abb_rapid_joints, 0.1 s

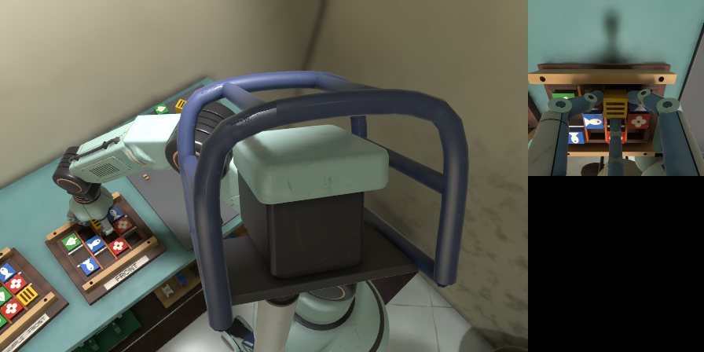R joints -33 36 95 -7 43 156, 442 291 60, 2 0 -100, -47 -88 -1, 38, tips 0 -28 146, 24 13 146, -22 12 146. Torso joints 285. Base. Camera -106 386 1132, 32 -41 -85, -64 -76 12
MoveAbsJ [-32.9,35.7,94.6,-7.0,42.7,155.5], vmax, fine, tool0;
g_MoveTo 37.7;
Set_thumb [0.0,-28.4,146.2];
Set_index [23.8,12.8,146.2];
Set_middle [-22.2,12.0,146.3];
Set_torso [285.4];
Set_base [0.0,0.0,0.0];

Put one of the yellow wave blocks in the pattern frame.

MoveAbsJ [-32.8,35.7,94.6,-6.8,42.6,155.3], vmax, fine, tool0;
g_MoveTo 45.2;
Set_thumb [0.0,-31.8,146.2];
Set_index [26.7,14.0,146.2];
Set_middle [-25.1,13.6,146.2];
Set_base [-0.1,0.2,0.0];
